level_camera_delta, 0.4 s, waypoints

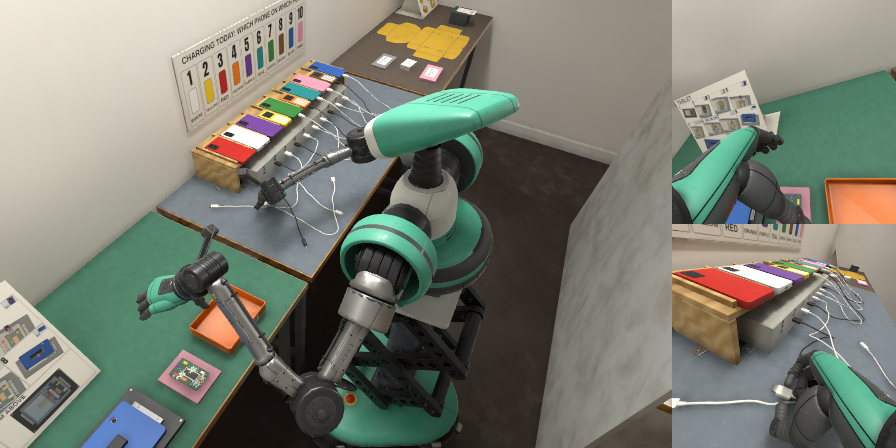R -190 988 1049, -41 90 14, 32 0 95, 12, tips 17 28 106, 18 66 108, 6 44 74, -10 41 66, -22 39 60. L -297 812 525, 1 98 18, 100 0 -3, 96, tips 15 12 123, 21 -106 124, 4 -106 125, -13 -107 122, -28 -104 102. Base. Camera 1014, 5 72 70, 100 -6 0

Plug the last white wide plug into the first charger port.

R502502504500500500499t499501500i500500500m500500500r500500499l501501499 L500500500 B500500500
